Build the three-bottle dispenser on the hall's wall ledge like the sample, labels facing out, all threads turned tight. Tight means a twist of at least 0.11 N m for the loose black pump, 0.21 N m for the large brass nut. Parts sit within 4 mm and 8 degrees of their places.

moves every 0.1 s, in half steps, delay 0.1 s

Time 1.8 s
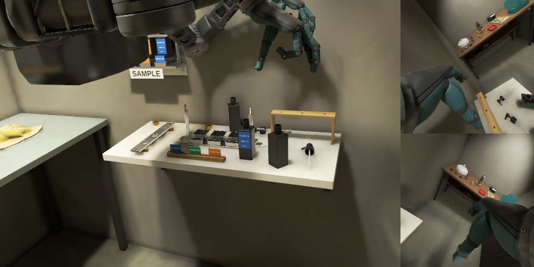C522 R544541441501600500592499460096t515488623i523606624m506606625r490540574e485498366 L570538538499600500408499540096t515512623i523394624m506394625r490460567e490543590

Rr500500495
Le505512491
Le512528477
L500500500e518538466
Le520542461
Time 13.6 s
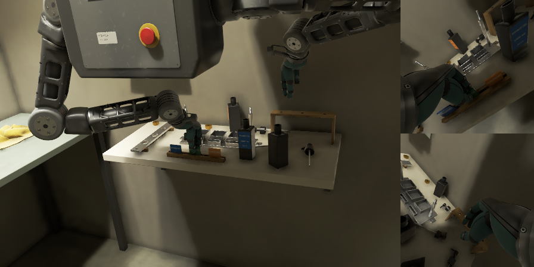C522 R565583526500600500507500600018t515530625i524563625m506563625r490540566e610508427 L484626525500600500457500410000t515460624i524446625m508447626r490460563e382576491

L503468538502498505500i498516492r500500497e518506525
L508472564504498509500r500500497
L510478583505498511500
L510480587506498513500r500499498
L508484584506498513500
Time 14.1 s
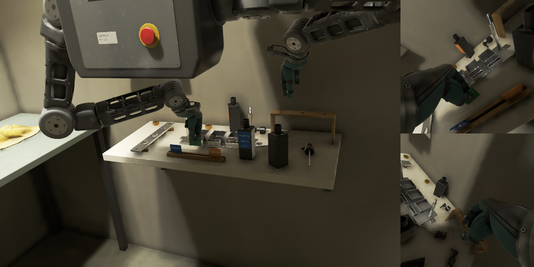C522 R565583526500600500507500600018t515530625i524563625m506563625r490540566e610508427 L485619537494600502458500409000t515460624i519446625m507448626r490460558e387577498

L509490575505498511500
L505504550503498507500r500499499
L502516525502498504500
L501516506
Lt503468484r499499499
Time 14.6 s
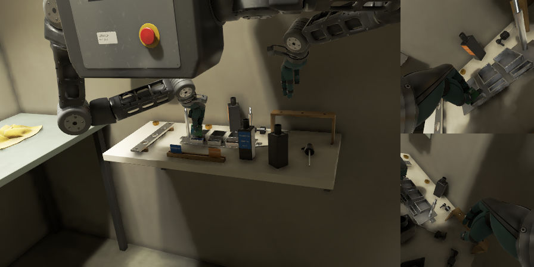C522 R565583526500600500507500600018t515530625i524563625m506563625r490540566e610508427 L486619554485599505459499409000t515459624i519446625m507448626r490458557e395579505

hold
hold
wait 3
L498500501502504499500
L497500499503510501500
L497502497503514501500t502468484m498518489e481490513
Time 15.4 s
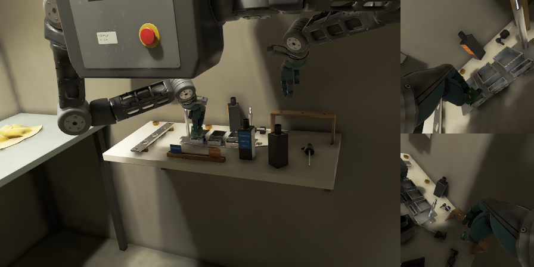C522 R565583526500600500507500600018t515530625i524563625m506563625r490540566e610508427 L487619554486599506458500409000t515460624i519446625m507448626r489457556e394579505

L498502496504516500500
L499502498504514498500
L500500500502510499500
L500500500
L500500500500502500500
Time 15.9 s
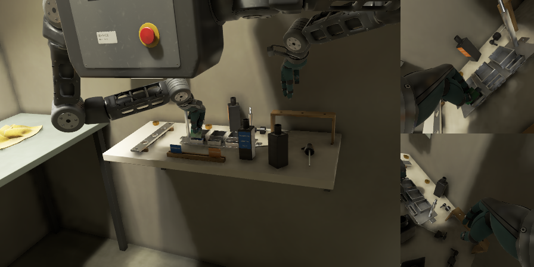C522 R565583526500600500507500600018t515530625i524563625m506563625r490540566e610508427 L486620553486598511448502415000t515460624i519446625m506448626r489457556e390576508

Lt501468484i500517492
hold
Li502518491
Lt501468484i503520491m499516490
hold
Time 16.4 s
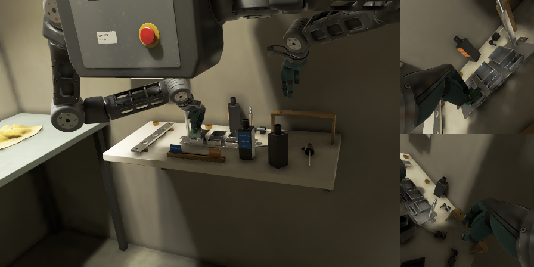C522 R565583526500600500507500600018t515530625i524563625m506563625r490540566e610508427 L486620553487598511447502415000t514460624i517446624m505449625r489457556e389576508

Lt500468484i501518492m499517490
Li500515493m498518489
L502504499498508501500i499512495
L502508499495514502500t500467483i498508496
L501508502497512503500
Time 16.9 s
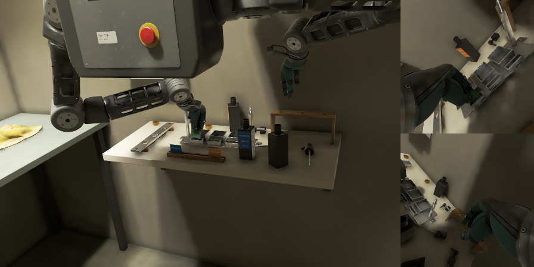C522 R565583526500600500507500600018t515530625i524563625m506563625r490540566e610508427 L486620553487599511445502417000t514461624i525448625m506448626r489457556e389576508

L501506502
L503504501
L502502504
L505502502
L508502499t502468484
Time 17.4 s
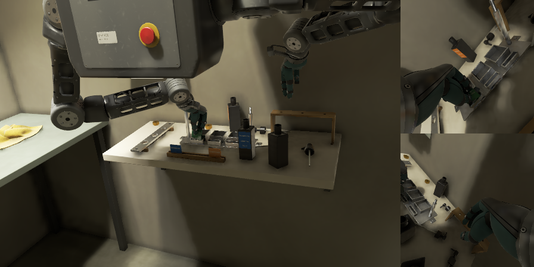C522 R565583526500600500507500600018t515530625i524563625m506563625r490540566e610508427 L487621554486598510441500420000t513460624i525447624m506447626r489457556e389576510

L505504498
L502508499499500498500
L497510499495500493500
L496512500491500489500
L491514500490500487500
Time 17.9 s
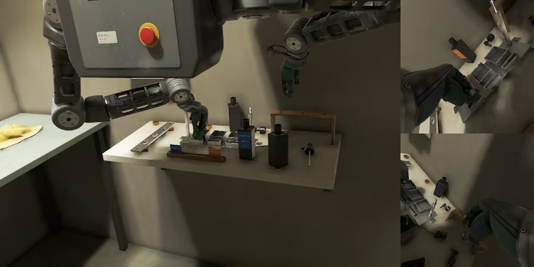C522 R565583526500600500507500600018t515530625i524563625m506563625r490540566e610508427 L488622554488599509441500420000t513460624i525447625m506447626r489457556e389576510

L501500497501500502500
L505500496505500507500t503469485i496511496m498520488
hold
hold
Lt504469485i497512495m498521487
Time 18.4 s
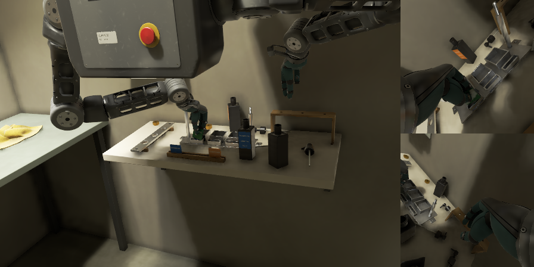C522 R565583526500600500507500600018t515530625i524563625m506563625r490540566e610508427 L488622554490599508441500420000t513459624i523446625m507447626r489457556e388576510

hold
L501502497497500499500i498513494
L500498496
L498494495501500502500
L495494493504498505500i497512495m499520487
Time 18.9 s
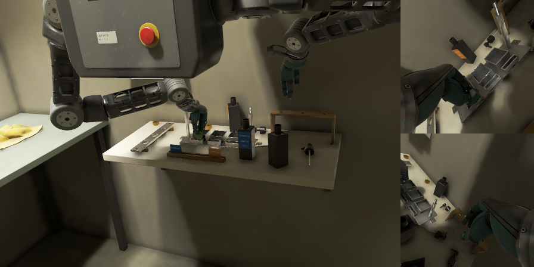C522 R565583526500600500507500600018t515530625i524563625m506563625r490540566e610508427 L488622554490599507441500420000t513460624i524446625m506447626r489457556e388575510

L496494495504498505500
hold
hold
hold
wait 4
L498500501504496498500t505469484
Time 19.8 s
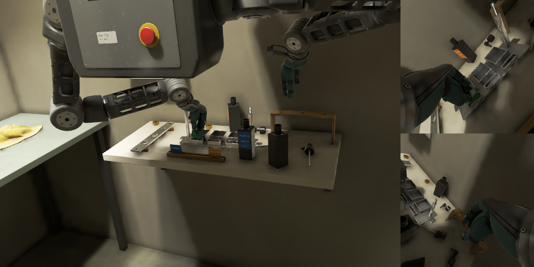C522 R565583526500600500507500600018t515530625i524563625m506563625r490540566e610508427 L487620553487599509441500419000t514460624i524446625m506447626r489457556e389576509

L498498501511486495500
L497498497516480491500
L497498497518478490500
L497500499515484494500
L500506500505492498500t504469485i496513494
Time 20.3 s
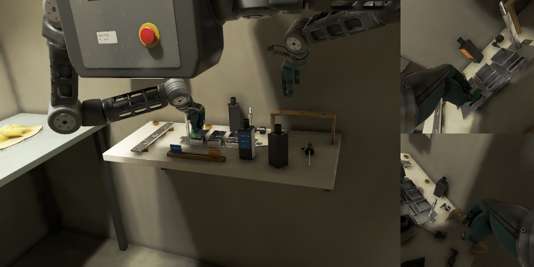C522 R565583526500600500507500600018t515530625i524563625m506563625r490540566e610508427 L486620553491598517452511413000t514459624i524446625m506447626r489457556e389577504

L500508500
L501508502
L501506502t505469485i497515493
L502502505
L504500505
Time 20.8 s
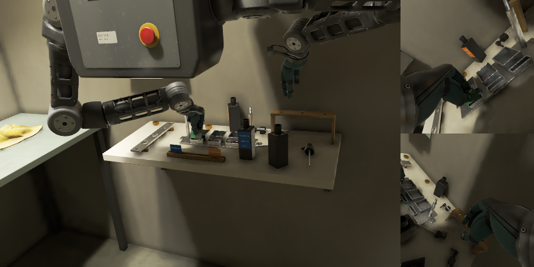C522 R565583526500600500507500600018t515530625i524563625m506563625r490540566e610508427 L486622553491598519456514411000t514460624i522446625m506448626r489457556e389577502

L507500501
L508502499
L504504500
L499506503501500497500
L497508503496500491500
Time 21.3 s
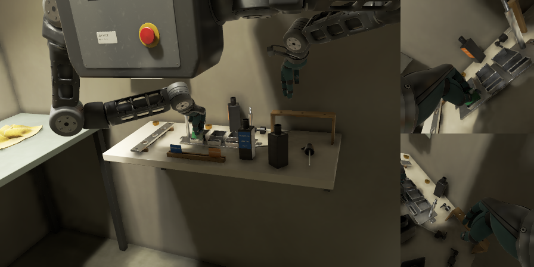C522 R565583526500600500507500600018t515530625i524563625m506563625r490540566e610508427 L487622554491598519456514411000t514460624i521446625m506448626r489457556e391578502

L495508504492500486500
L493508505491500484500
L493508503492498486500
L495510502492498491500
L495510504493500494500
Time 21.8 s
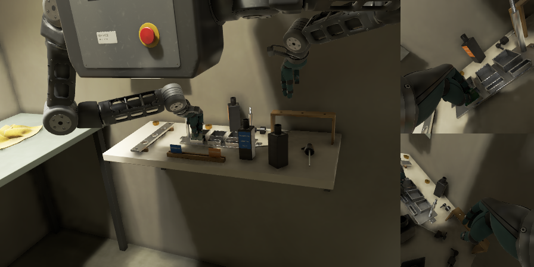C522 R565583526500600500507500600018t515530625i524563625m506563625r490540566e610508427 L486624554501599514457513411000t514460624i521447625m506448626r489457556e386576502

L497510503
L499510503498500501500
hold
hold
L500506500
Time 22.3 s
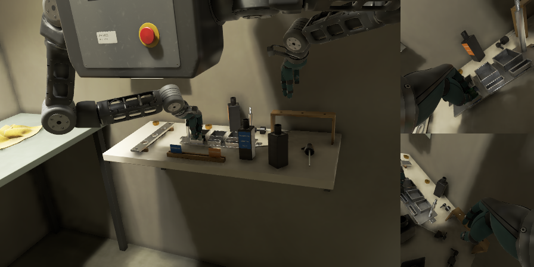C522 R565583526500600500507500600018t515530625i524563625m506563625r490540566e610508427 L486626554504599509457510410000t514460624i521447625m506448626r489457556e385576502

hold
hold
L500500500
hold
hold
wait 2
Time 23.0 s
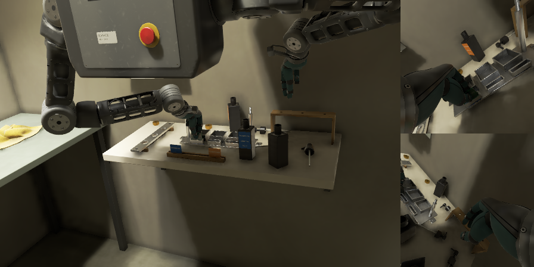C522 R565583526500600500507500600018t515530625i524563625m506563625r490540566e610508427 L486626554504599509457510410000t514460624i521447625m506448626r489457556e385576502

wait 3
Lt503477490i500510495m499515491
Lt501493498i500503499m500505498
Lt500501500i499499500m499499500
Lt499503500i499497500m499497500
Lt500505500i499495500m500493500
Lt501507499i501491500m500490499r500502505
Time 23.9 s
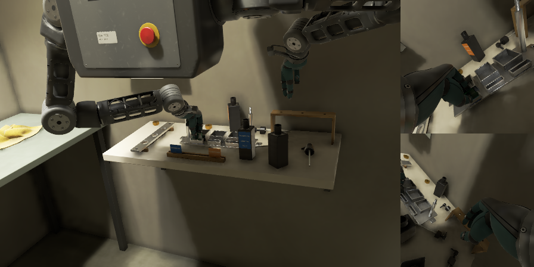C522 R565583526500600500507500600018t515530625i524563625m506563625r490540566e610508427 L486626554504599509457510410003t514463625i521444625m506446626r489457556e385576502

Li501495501m500489500r500501505
Lt501503500i502495501m500489501r501501505
Li502495501m501491501r501501505
Lt500499500i502495501m501491502r500501505
Lt500499500i502494502m501491503r500501504
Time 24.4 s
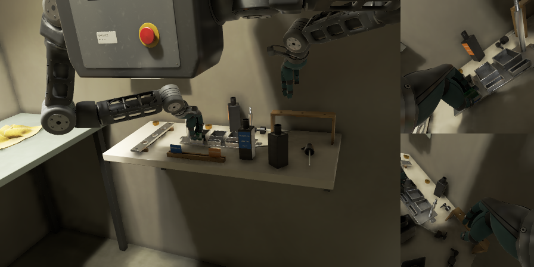C522 R565583526500600500507500600018t515530625i524563625m506563625r490540566e610508427 L486626554504599509458510410014t515469624i523441624m506440623r490459563e385576502

Li502494502
Li502494502m501491504
L502498505i502494502m501491504
L502484505i502493502m501491505
L505468502t500501500i502492501m501490504
L508450488500500500500m500494502
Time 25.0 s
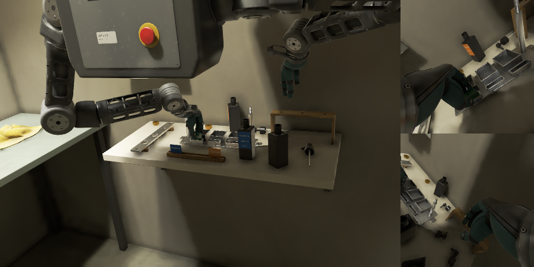C522 R565583526500600500507500600018t515530625i524563625m506563625r490540566e610508427 L486623554504599510458510410019t515468624i525436626m507432627r490460566e384576502

L512446462496500502500i499501499m499503499
L519462435495500502500t500501500i498504499m499507498
L526482419493498503500
L527492407493498503500e528514464
L527494407493498503500
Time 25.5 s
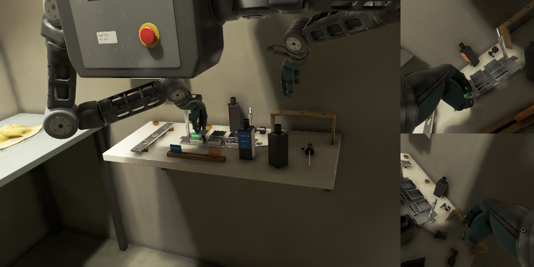C522 R565583526500600500507500600018t515530625i524563625m506563625r490540566e610508427 L490614539502600505458506409019t515470624i524436625m506436626r490460566e388578497

L524496415493500503500
L522500425493500503500
L515510450
L508518474498500501500
L503514492
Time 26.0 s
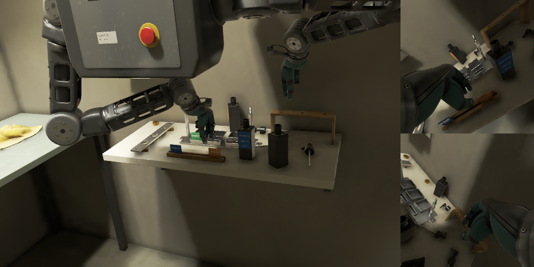C522 R565583526500600500507500600018t515530625i524563625m506563625r490540566e610508427 L496614520500600501459500409018t515470624i524436625m506436626r490460566e395580488

hold
L500502500
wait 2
L502502499
L513510494
L524522490498500501500
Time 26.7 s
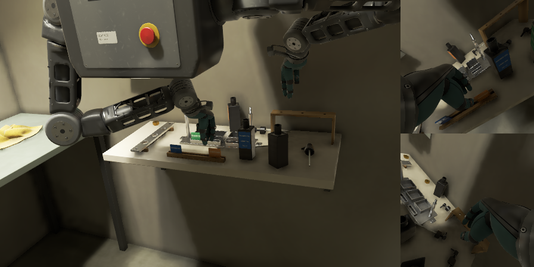C522 R565583526500600500507500600018t515530625i524563625m506563625r490540566e610508427 L496616519500600500458500409018t515470624i524436625m506436626r490460566e395580487

L526532489
L520536491
L509534496
L504530500
L501518502
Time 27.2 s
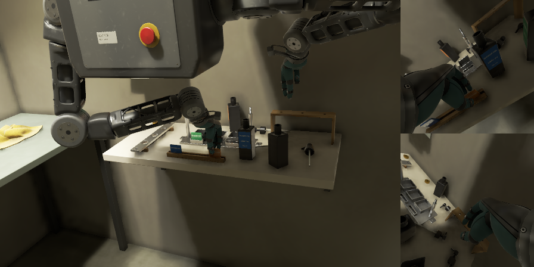C522 R565583526500600500507500600018t515530625i524563625m506563625r490540566e610508427 L501624517499600499458499409018t515470624i524436625m506436626r490460566e399581486

L500506500e497500508
hold
Lt500496500i500505500m500506500
hold
Lt500496500i500505500m500506500
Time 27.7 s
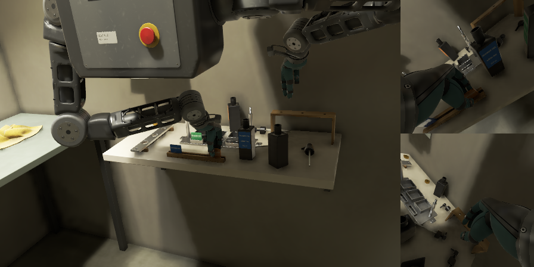C522 R565583526500600500507500600018t515530625i524563625m506563625r490540566e610508427 L501626517499600499458499409014t515468624i524439625m506439626r490460566e399581487

Lt500496500i500505500m500506500
Lt500496500i500505500m500506500
Lt500496500i500505500m500506499
Lt500495500i500505500
Lt501494498i499503499m500504498
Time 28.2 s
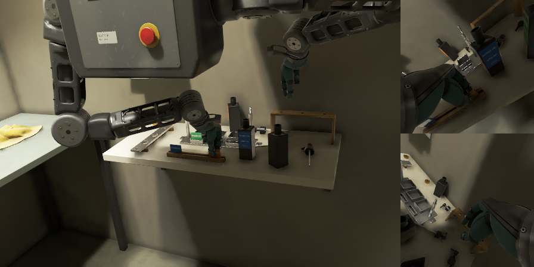C522 R565583526500600500507500600018t515530625i524563625m506563625r490540566e610508427 L501626517499600499458499409002t515463625i524446626m506447626r490460566e399581487

Lt502481492i498508496m499509495r500499498
Lt504470485i496513493m499515491r500500497
Lt504469484i496514493m498516490r500500497
Li497515493m500517490r500500497
Lr500500497
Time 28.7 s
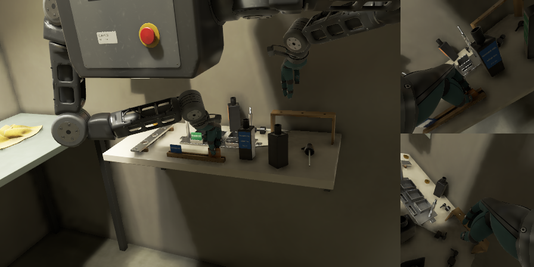C522 R565583526500600500507500600018t515530625i524563625m506563625r490540566e610508427 L501626517499600500458499409000t514460623i521447625m505447625r490460563e399581487

Lr500500497
Lr500500497
L500498500
L501484502r500499497
L502470510501502502500
